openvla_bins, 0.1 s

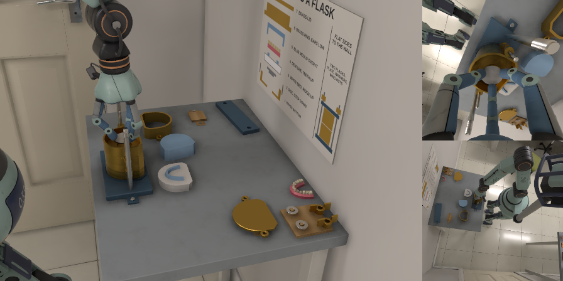R -190 -18 955, 1 84 54, 95 -17 25, 28, tips 0 -22 147, 19 12 147, -19 10 147. Base. Camera 605, 3 -85 -53

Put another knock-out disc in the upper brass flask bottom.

128 130 129 128 128 128 24 128 128 128 128 128 128 128 128 128 128 128 128
